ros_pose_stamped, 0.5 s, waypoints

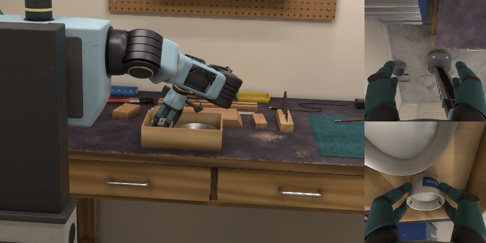R 555 -240 44, 10 39 -91, -97 25 0, 50, tips 19 -33 130, 19 33 131, -19 37 131, -19 -36 131. L 410 275 339, 0 0 -100, 0 -100 0, 112, tips 19 66 131, 19 -66 131, -19 -66 131, -19 66 131. Camera -1311 -427 646, 95 6 -30, 8 -100 3
right_pose: {position: {x: 0.5549, y: -0.2398, z: 0.0442}, orientation: {x: -0.599, y: 0.774, z: 0.127, w: 0.165}}
right_gripper: {position: 0.0497}
right_thumb: {thumb_x: 0.0189, thumb_y: -0.0326, thumb_z: 0.1304}
right_index: {index_x: 0.0186, index_y: 0.0333, index_z: 0.1308}
right_middle: {middle_x: -0.0186, middle_y: 0.0366, middle_z: 0.1307}
right_ring: {ring_x: -0.0186, ring_y: -0.0363, ring_z: 0.1310}
left_pose: {position: {x: 0.4099, y: 0.2752, z: 0.3390}, orientation: {x: -1.000, y: 0.000, z: 0.001, w: 0.000}}
left_gripper: {position: 0.1117}
left_thumb: {thumb_x: 0.0185, thumb_y: 0.0661, thumb_z: 0.1310}
left_index: {index_x: 0.0186, index_y: -0.0661, index_z: 0.1310}
left_middle: {middle_x: -0.0186, middle_y: -0.0661, middle_z: 0.1310}
left_ring: {ring_x: -0.0186, ring_y: 0.0661, ring_z: 0.1310}

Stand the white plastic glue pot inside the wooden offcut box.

right_pose: {position: {x: 0.5550, y: -0.2398, z: 0.0440}, orientation: {x: -0.598, y: 0.774, z: 0.127, w: 0.164}}
right_gripper: {position: 0.0700}
right_thumb: {thumb_x: 0.0189, thumb_y: -0.0425, thumb_z: 0.1304}
right_index: {index_x: 0.0186, index_y: 0.0436, index_z: 0.1309}
right_middle: {middle_x: -0.0186, middle_y: 0.0460, middle_z: 0.1308}
right_ring: {ring_x: -0.0186, ring_y: -0.0452, ring_z: 0.1310}
left_pose: {position: {x: 0.4101, y: 0.2752, z: 0.3389}, orientation: {x: -1.000, y: 0.000, z: 0.001, w: 0.000}}
